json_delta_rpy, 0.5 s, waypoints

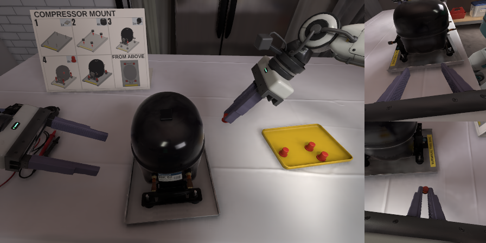R 534 -110 837, 3 50 -87, 100 -7 0, 14. L 386 216 837, 16 -83 -53, -98 -18 -1, 86. Base. Head 3 44. Camera 152 5 1169, 72 4 -69, 6 -100 0

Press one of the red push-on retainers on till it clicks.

{"right": {"position": {"x": 0.7, "y": 72.8, "z": 6.8}, "rotation": {"roll": -0.1, "pitch": -0.6, "yaw": 32.7}, "grip": 0.00}, "left": {"position": {"x": 0.0, "y": 0.0, "z": 0.1}}, "base": {"forward": -0.1, "left": 0.0, "turn_left": 0.0}}
